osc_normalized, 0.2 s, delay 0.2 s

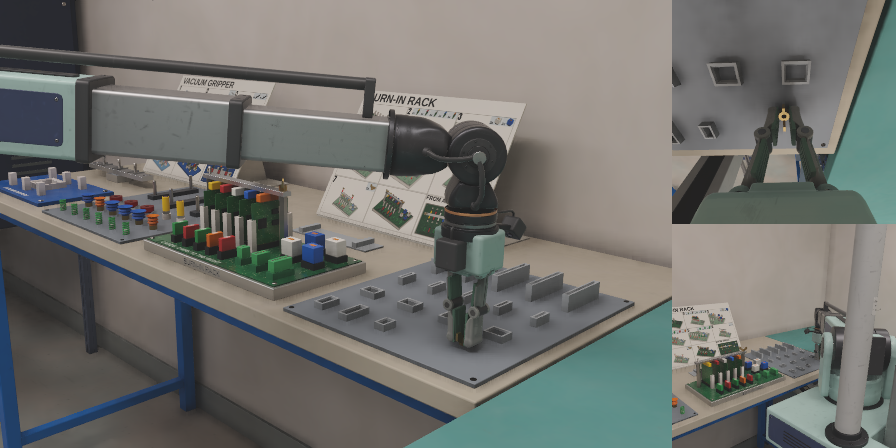R 587 -540 21, 0 0 -100, 2 -100 0, 13. Base. Camera -149 -1077 390, 67 70 -25, 73 -69 0

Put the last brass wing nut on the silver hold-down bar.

[0.028, 0.269, 0.105, -0.001, -0.001, 0.052, 1.00, 0.000, 0.000, 0.000]
